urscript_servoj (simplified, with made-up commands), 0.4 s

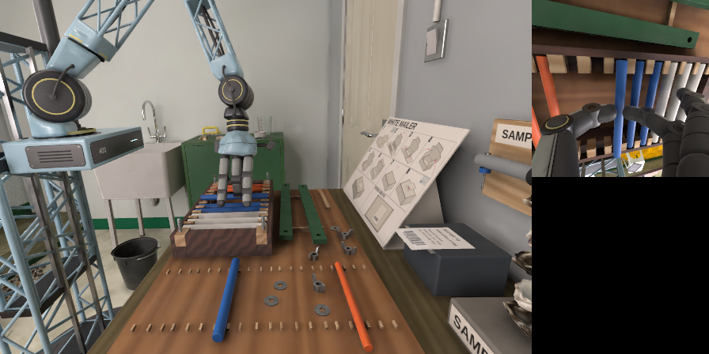R joints -21 35 -30 129 8 20 82, 543 -104 73, -3 -24 -97, -7 -97 24, 8, tips 0 -18 158, 30 100 173, 0 13 160, -30 106 171. Torso joints 566. Camera 595 -820 322, 3 96 -27, 100 -4 -5
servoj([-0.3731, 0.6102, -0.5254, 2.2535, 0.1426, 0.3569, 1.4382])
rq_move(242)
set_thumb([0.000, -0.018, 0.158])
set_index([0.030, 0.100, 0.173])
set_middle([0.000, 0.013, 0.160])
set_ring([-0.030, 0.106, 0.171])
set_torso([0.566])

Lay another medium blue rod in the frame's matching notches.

servoj([-0.3570, 0.6353, -0.5046, 2.2527, 0.1561, 0.3293, 1.4329])
rq_move(239)
set_thumb([0.000, -0.019, 0.158])
set_middle([0.000, 0.014, 0.160])
set_ring([-0.030, 0.107, 0.171])
